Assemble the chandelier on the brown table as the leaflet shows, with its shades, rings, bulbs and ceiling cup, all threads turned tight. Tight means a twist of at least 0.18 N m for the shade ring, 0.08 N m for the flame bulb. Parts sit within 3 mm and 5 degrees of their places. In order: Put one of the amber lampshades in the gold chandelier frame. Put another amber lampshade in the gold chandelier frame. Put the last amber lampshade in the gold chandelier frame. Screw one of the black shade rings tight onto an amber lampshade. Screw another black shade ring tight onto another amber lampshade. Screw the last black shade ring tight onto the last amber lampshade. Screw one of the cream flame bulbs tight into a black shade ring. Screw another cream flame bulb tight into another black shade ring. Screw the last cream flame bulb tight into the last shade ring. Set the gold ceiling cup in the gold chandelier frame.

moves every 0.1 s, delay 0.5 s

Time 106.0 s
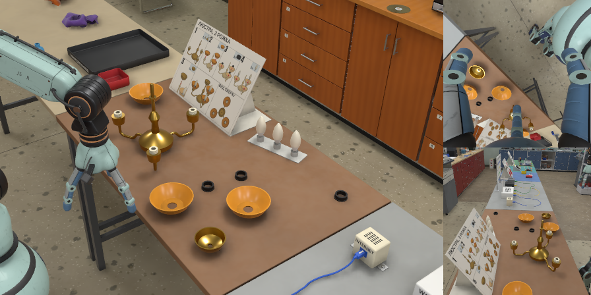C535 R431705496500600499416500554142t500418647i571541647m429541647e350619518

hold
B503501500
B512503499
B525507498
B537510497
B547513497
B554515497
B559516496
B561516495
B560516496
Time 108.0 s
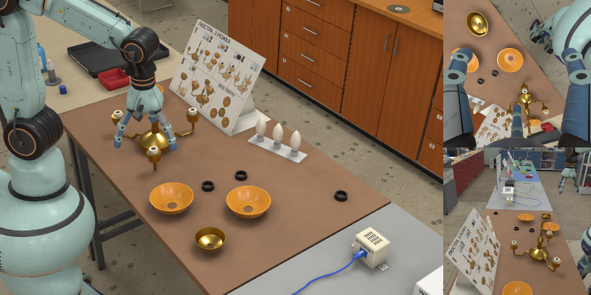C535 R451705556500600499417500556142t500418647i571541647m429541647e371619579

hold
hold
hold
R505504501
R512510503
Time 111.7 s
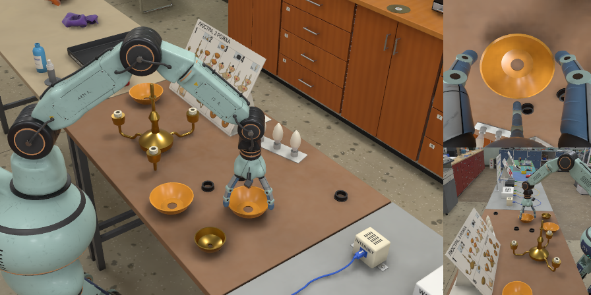C535 R518773572500600500419500558126t500428649i562535650m439535650e449657574

Rt500507500i494497500m506497500
Rt500514500i489494500m511494500
Ri490494500m510494500
Rt500508500i491495500m509495500
Rt500496501i497498501m503498501
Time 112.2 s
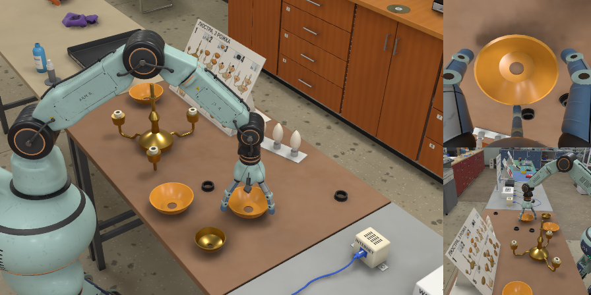C535 R518775572500600500419500558142t500421646i569540646m431540646e449658574

Rt500501503i491494503m509495503
Rt500508503i485491503m515492503
R500499500t500511502
R500493500i485493502
R498485503m514493502
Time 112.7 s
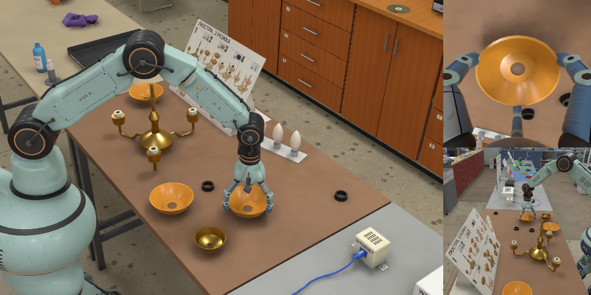C535 R518775572500600500419500558125t500430646i561535646m439535646e449658574

R492480515m514492502
R485479528i487492502
R480480538
R476482543500500501500
R474485546
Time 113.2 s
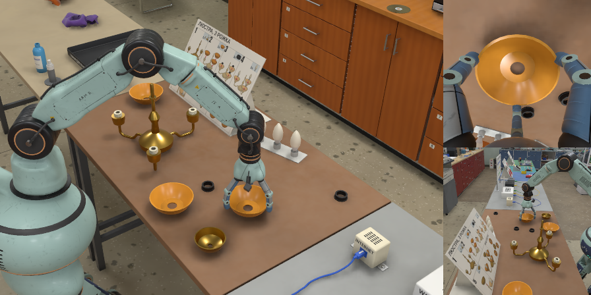C535 R518772572501600500419500558121t500430648i559534647m441533647e448656574

R474487547500500501500
R475489546
R475489546
R475489546
R474489548
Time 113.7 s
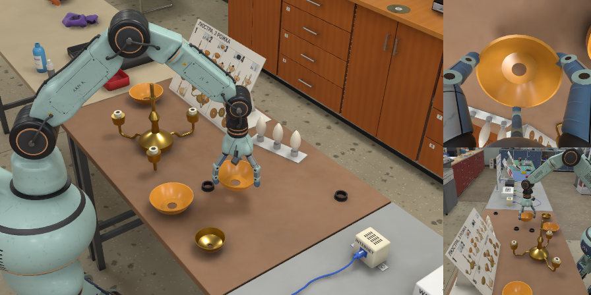C535 R505761595500600500419500558120t500430648i559533647m442533647e437646584

R475489547
R476488547i488491502m512493501
R477489548
R478489548
R479489550
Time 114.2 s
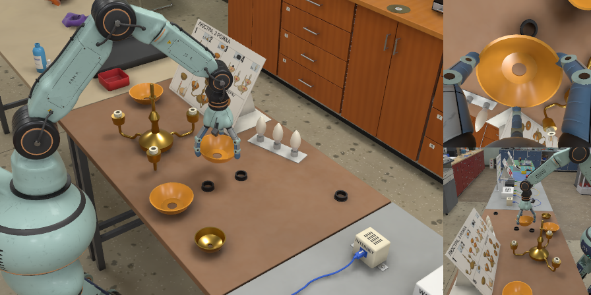C535 R491755621501600500419501558120t500430648i559533647m442533647e427640595

R481488551m510493502
R485489552
R489491551
R491495548
R494499540
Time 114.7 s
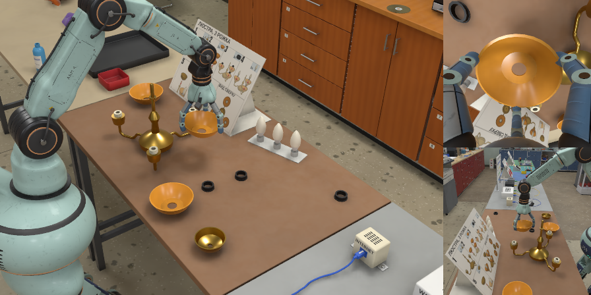C535 R480749645500600500419501558120t500429648i560532647m442532647e419639604

R497505526
R498509515
R499506506
R500502501
hold
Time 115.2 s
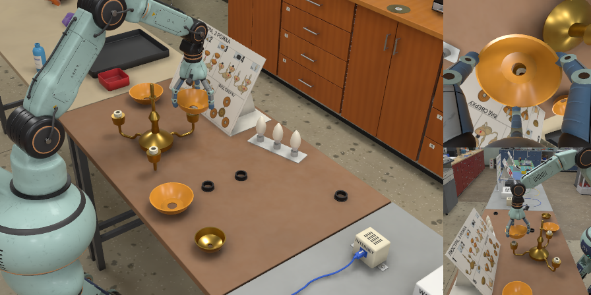C535 R474745671500600499419501558120t500429648i559532647m442532647e418645615

hold
R499500500499500499500
R498500500499500497500i489491502m510492502
R497500500499500496500
R497500500499500496500
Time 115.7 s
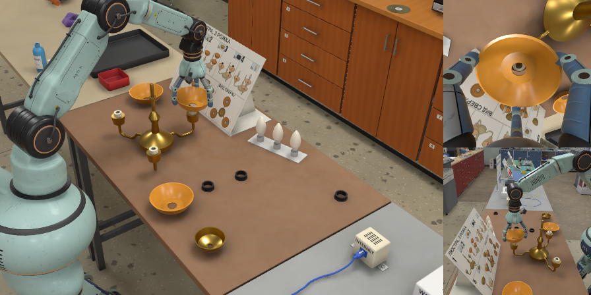C535 R473748675500600500419500558120t500429648i559532647m442532647e419647618

R498501501499500496500
R499501500499500496500
hold
hold
hold
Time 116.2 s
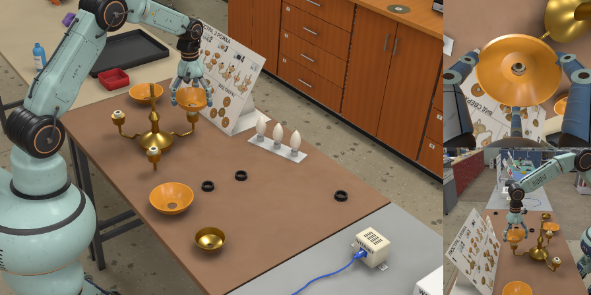C535 R472748675506600498419506558120t500428647i559531647m441531648e417646618

hold
R499502500
R499504500
R500505500
R500505501
R500505500
R500505500t500510502i489490502
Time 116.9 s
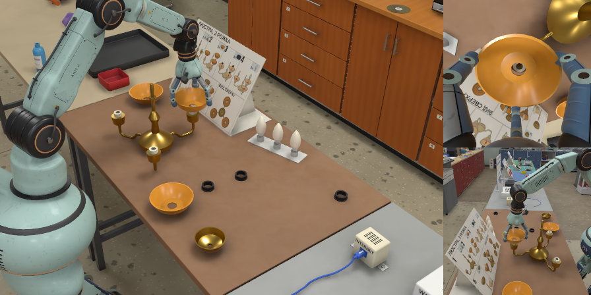C535 R472748675509600498419508558120t500428647i559531647m441531648e416645618

R500506500
R500507500
R500507500
R500506500
hold
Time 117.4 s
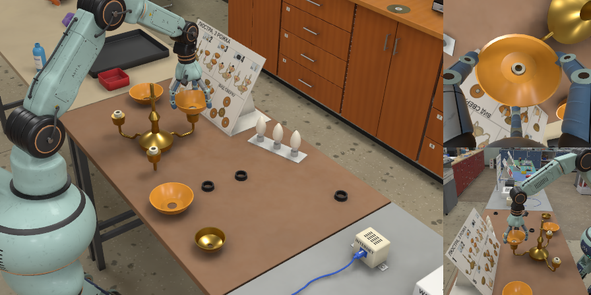C535 R472751675509600498419508558120t500428647i559531647m441531648e417646619

Ri489492502m509493501
hold
hold
Rt500506501i495496501m504497501
Rt500501500i499500500m500501500
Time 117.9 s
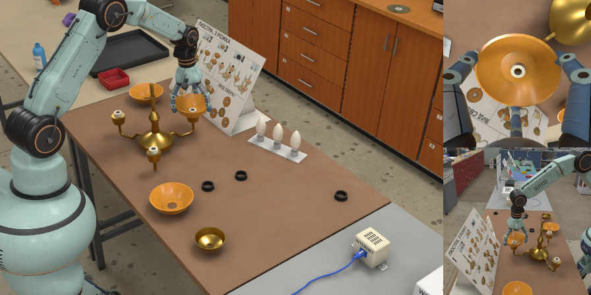C535 R472755675509600498419508558121t500428647i559530647m442530648e418648620

Rt500498500i502501500m498501500
Rt500496500i503502500m497502500
Rt500491499i509506500m491506500
Rt500492499i510508499m490508499
Rm493507499
Rt500500501i502503500
Rt500501501
Rt500501500i499501500
hold
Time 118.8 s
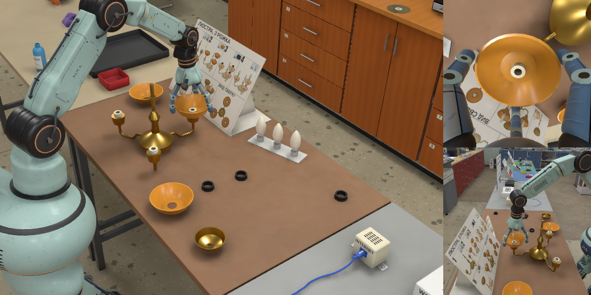C535 R472754675509600498419508558142t500418646i569537647m432537647e418648620

hold
R499493500
R498486501500500501500
R494479506
R488476513500500502500
R478482525
R471492535500500501500
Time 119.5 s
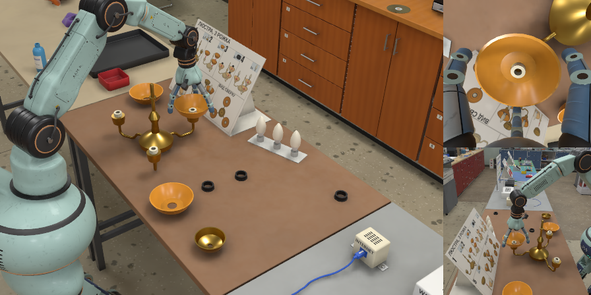C535 R472754675509600498419508558142t500418646i571541646m429540647e417647619

R468499539500500501500
R468502539501500502500
R468504539
R468504540
R468506539500500502500
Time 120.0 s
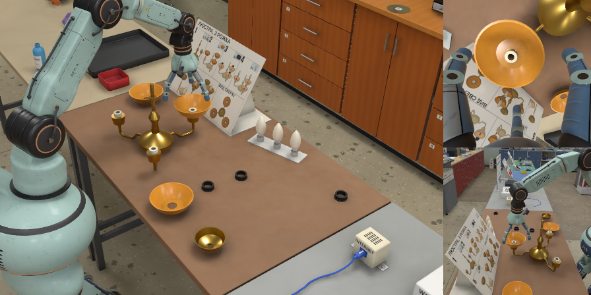C535 R465744683507600498419507558142t500418646i571541646m429540647e412646622

R468508539
R468511540501500502500
R469513538
R470518536
R473524534501500501500
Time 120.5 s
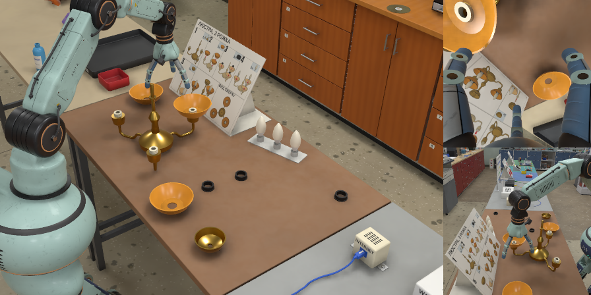C535 R447745705505600498419505558142t500418646i571541646m429540647e407655634

R480529526501500502500
R487530517
R493523509501499501500
R497515503502500501500
R500508501501500501500
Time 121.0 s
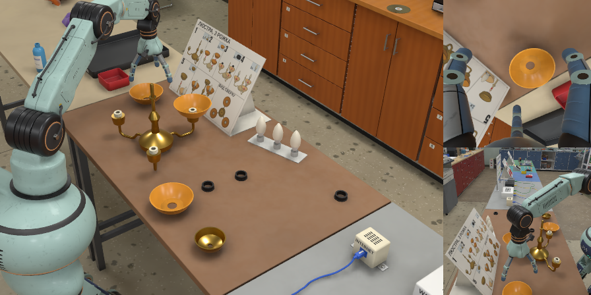C535 R430753726503600498419503558142t500418646i571541646m429540647e402671647

hold
hold
hold
R499505499t500502500i499499500m501500500
R498511499t500505501i494496502m506497502
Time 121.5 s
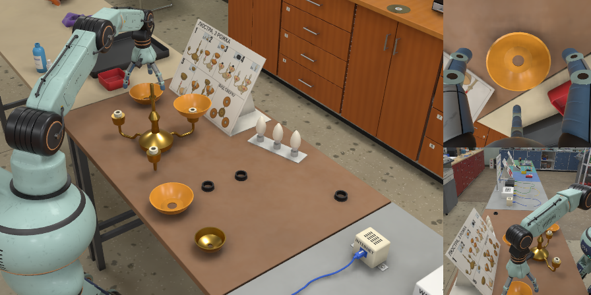C535 R424765732500600500419500558142t500418646i571541646m429540647e401680652

R498517500t500501500i499499500m501500500
R498519500t500505501i494497502m506497502
R499516500t500499500i501501499m499501499
R500511500i502501499
hold
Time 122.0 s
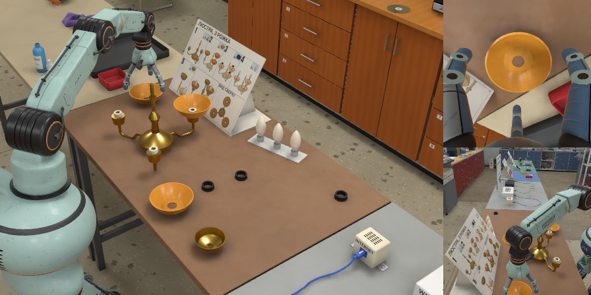C535 R424768732500600500419500558142t500420647i569540647m431540647e401681652

R500502500
hold
hold
Rt500506500i494497500m505497500
Rt500512500i489494500m510494500
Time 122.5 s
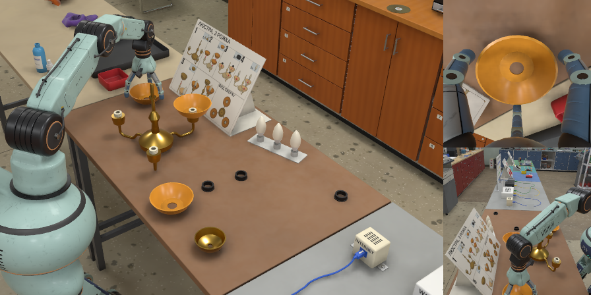C535 R424775732500600499419500558142t500420647i568539647m432540647e401684653

Rt500511500i490494500m510494500
Rt500508500i492495500m509495500
Rt500497501i497498501m502499501
Rt500502502i491495503m508495503
Rt500508503i485492503m514492503
Rt500511502
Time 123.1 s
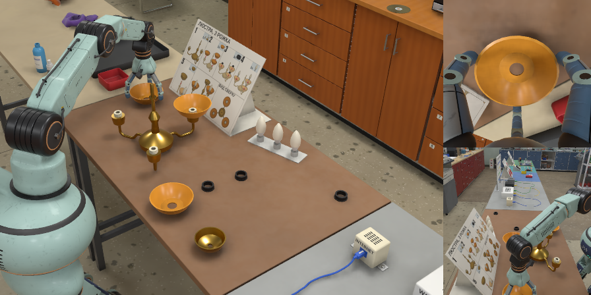C535 R424775732500600500419500558125t500429647i560535646m439535647e401684653

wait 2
R500493500i487492502m513492502
R500486498
R497479489
R494475478
R491473467
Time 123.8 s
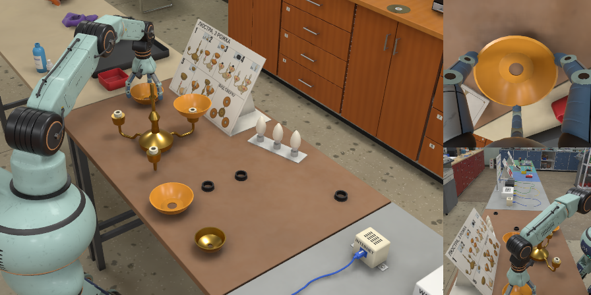C535 R424775732500600499419500558123t500428648i559534647m440534647e401684653

R490474460
R489474456
R488477456
R488478456
R488479456
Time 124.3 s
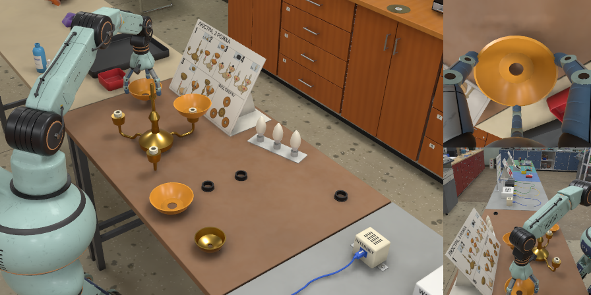C535 R421764724500600500419500558123t500428648i559534647m440534647e400668646

R488480455i487491502m513491502
R488481455
R488483454
R488487454
R489495460499500500500
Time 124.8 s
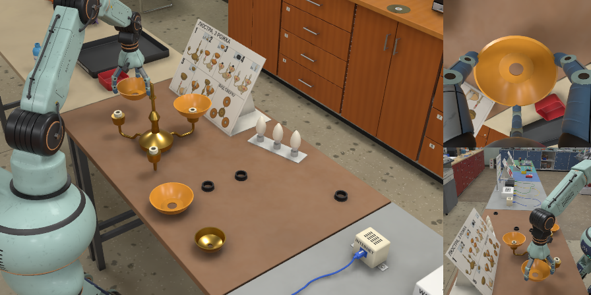C535 R416752702500600501419500558123t500428648i559534647m440534647e395643628

R491502467
R494508479
R497510490
R499507497i488491502
hold
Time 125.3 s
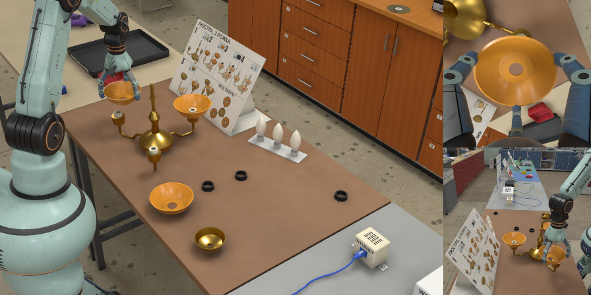C535 R409744677500600501419500558123t500428648i559533647m440533647e389629608

hold
hold
R500502503
R500503505
R500504503
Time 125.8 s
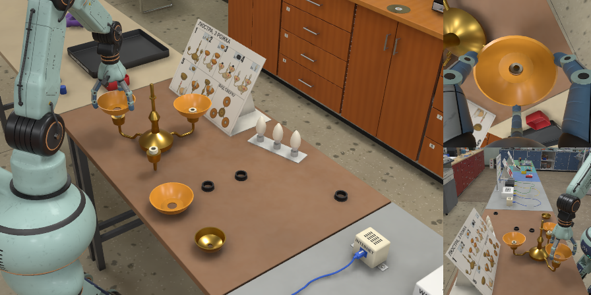C535 R407748669500600500419500558123t500428648i559533647m440533647e389627606

R500504501
R500505500
R500505500
R500506500i488490502m512491502
R500507500
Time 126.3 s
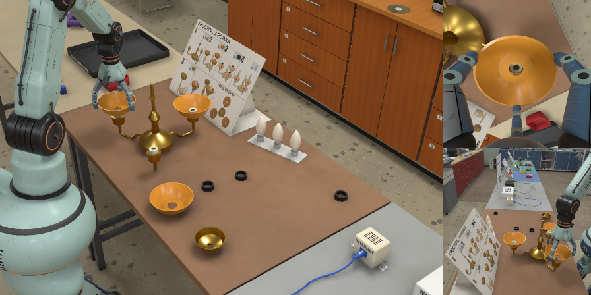C535 R407749671500600500419500558123t500428648i559533647m440533648e389628608

R500507500
R500505500
hold
hold
hold
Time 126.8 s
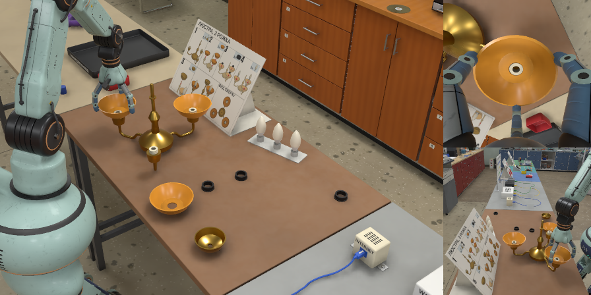C535 R407752671500600500419500558123t500427648i559532648m440533648e390629610

R500500500t500505501i494496501m506495501
Rt500501500i500500501m500500501
Rt500498500i502501500m498501500
Rt500496500i503502500m497502500
Rt500491500i509506500m491505500
Rt500492499i510507499m491506499
Rt500496499i506505499
hold
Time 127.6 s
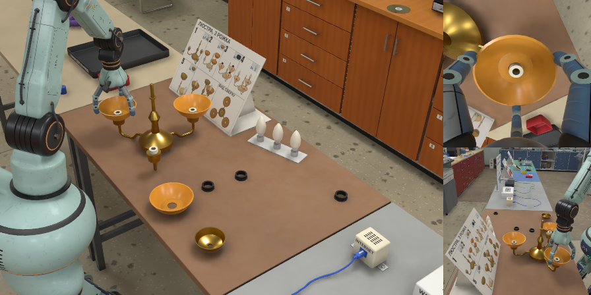C535 R407753671500600500419500558126t500426647i561533648m439534648e390630610

Rt500501500m499501500
Ri500501500
Rm500501500
hold
hold
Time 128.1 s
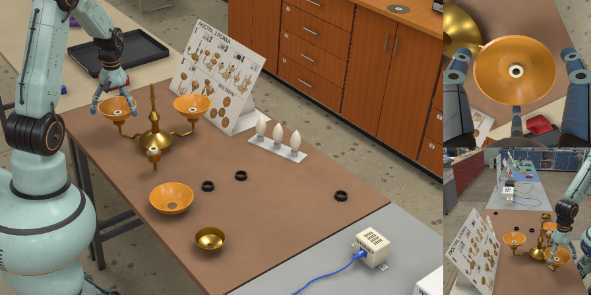C535 R407753671500600500419500558142t500417646i571540647m429540647e390630610

R500493500
R500483499500501500500
R501471497
R503462493500501500500
R509460484500501500500
R515461474500501500500
R521471464500501500500
R524481457499502500500
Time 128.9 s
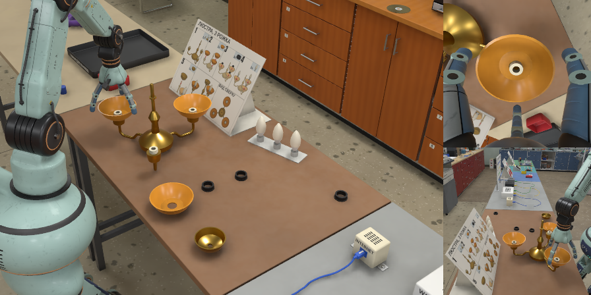C535 R407748670500600500419500559142t500418646i571541647m429541647e389627606

R526490453
R527497452499501500500
R527502452499501500500
R526505452499501500500
R526506452499502499500
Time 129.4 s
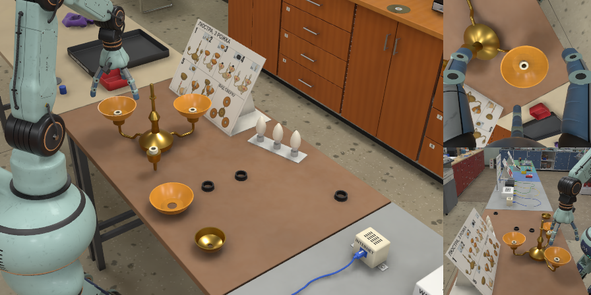C535 R415729657500600501420499560142t500418647i571541647m429541647e384620587

R527506452
R527506452499501499500
R527506453499501499500
R527506452499502499500
R527507452
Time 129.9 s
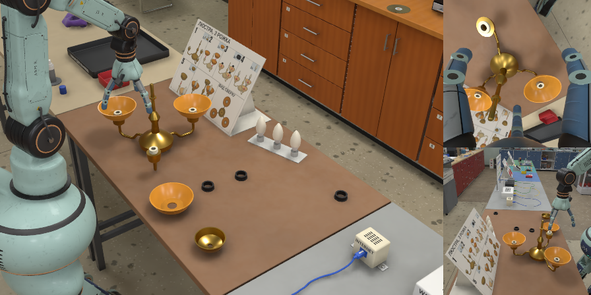C535 R429729631499600501422499562142t500418647i571541647m429541647e379618577

R527511452
R527516454499501499500
R525522457499502499500
R522529460498502499500
R519538466
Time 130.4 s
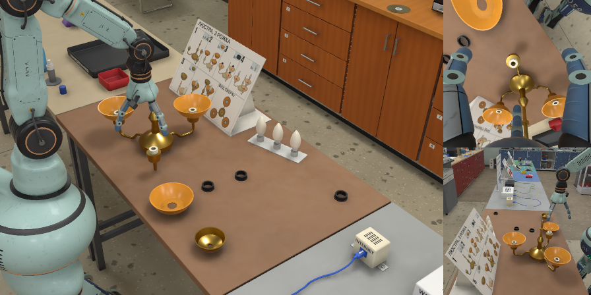C535 R443732605500600501423499564142t500418647i571541647m429541647e379618577

R516544473499501500500
R510544482499502500500
R506541489
R502531495
R500520498
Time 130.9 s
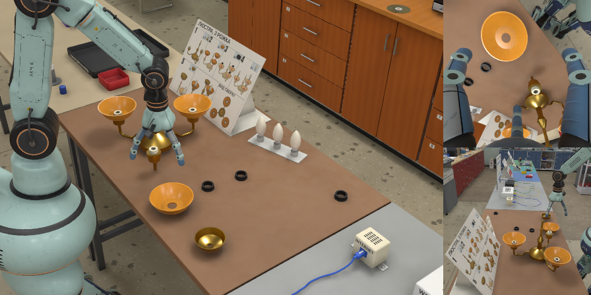C535 R456743582500600501425499566142t500418647i571541647m429541647e396621579

R500510500
R500503500
hold
hold
R501506501t500502500i499499500m501499500
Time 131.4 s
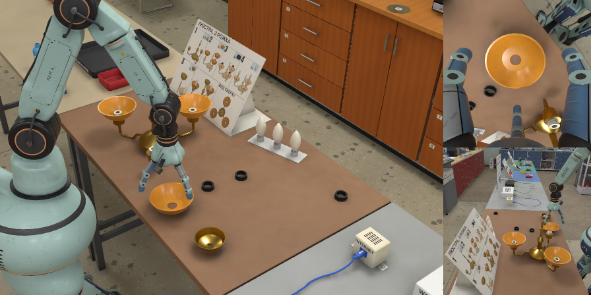C535 R460764575499600500426499567142t500418647i571541647m429541647e414628578

R502512502t500505502i495497502m505497502
R502517502t500501500i499499500m501499500
R501519501t500504501i495497502m505497502
R500517500500501499500t500508502i490494503m511494503
R500512500t500501500i499499500m501499500
